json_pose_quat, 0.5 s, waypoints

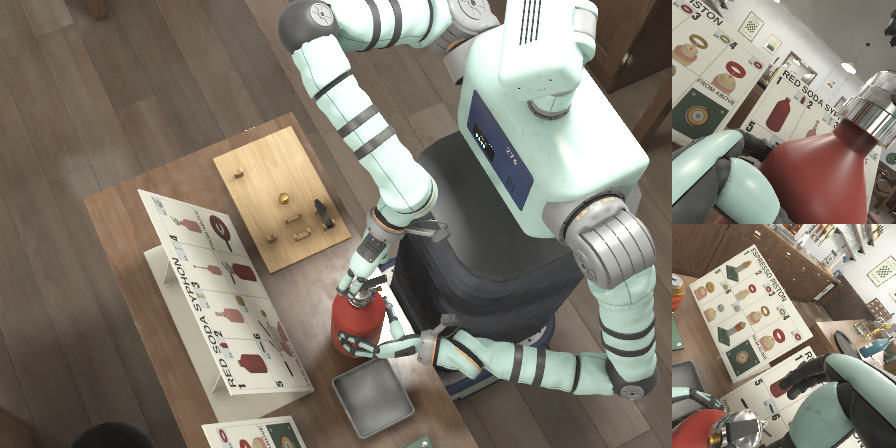R 376 79 333, 1 -2 -100, 93 36 0, 61, tips 12 2 104, 18 77 105, 4 76 106. L 376 92 147, 26 -96 -9, -96 -26 0, 81, tips 13 15 101, 18 -90 104, 3 -89 105. Base. Camera 661 491 1677, -19 -35 -91, -90 44 2
{"right": {"position": [0.376, 0.079, 0.333], "rotation": [0.008, 0.567, 0.824, -0.004], "gripper": 0.061, "thumb": [0.012, 0.002, 0.104], "index": [0.018, 0.077, 0.105], "middle": [0.004, 0.076, 0.106]}, "left": {"position": [0.376, 0.092, 0.147], "rotation": [0.410, 0.587, -0.448, 0.536], "gripper": 0.081, "thumb": [0.013, 0.015, 0.101], "index": [0.018, -0.090, 0.104], "middle": [0.003, -0.089, 0.105]}, "base": [0.000, 0.000, 0.000]}

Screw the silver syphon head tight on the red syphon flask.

{"right": {"position": [0.376, 0.077, 0.273], "rotation": [0.004, 0.228, 0.974, -0.001]}, "left": {"gripper": 0.077, "thumb": [0.013, 0.010, 0.102], "index": [0.017, -0.083, 0.106], "middle": [0.003, -0.087, 0.106]}}
